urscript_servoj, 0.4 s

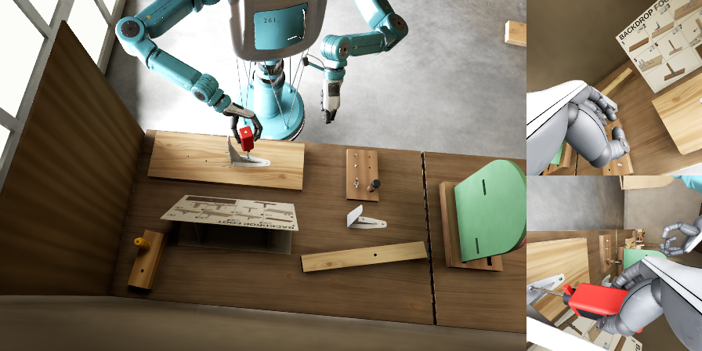R joints 92 67 -98 114 78 -25 -50, 536 -222 209, 70 -2 -72, 5 100 2, 36, tips 13 18 125, 21 68 125, 4 71 124. L joints 84 19 -64 98 46 -94 59, 548 39 284, 2 -3 -100, -99 12 -3, 5, tips 18 -32 106, 18 -62 108, 6 -43 74. Torso joints 339. Base. Camera 1054 -300 1294, -32 9 -94, 24 97 1
servoj([1.6067, 1.1688, -1.7040, 1.9904, 1.3630, -0.4278, -0.8748]) # right
rq_move(159) # right
set_thumb([0.013, 0.018, 0.125]) # right
set_index([0.021, 0.068, 0.125]) # right
set_middle([0.004, 0.071, 0.124]) # right
servoj([1.4625, 0.3266, -1.1128, 1.7055, 0.8084, -1.6414, 1.0349]) # left
rq_move(241) # left
set_thumb([0.018, -0.032, 0.106]) # left
set_index([0.018, -0.062, 0.108]) # left
set_middle([0.006, -0.043, 0.074]) # left
set_torso([0.339])
set_base([0.000, 0.000, 0.0000])

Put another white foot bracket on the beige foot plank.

servoj([1.6108, 1.1716, -1.6967, 1.9969, 1.3347, -0.4489, -0.8282]) # right
rq_move(199) # right
set_thumb([0.027, 0.054, 0.113]) # right
set_index([0.020, 0.049, 0.118]) # right
set_middle([0.004, 0.060, 0.121]) # right
rq_move(240) # left
set_index([0.018, -0.061, 0.108]) # left
set_middle([0.007, -0.043, 0.074]) # left
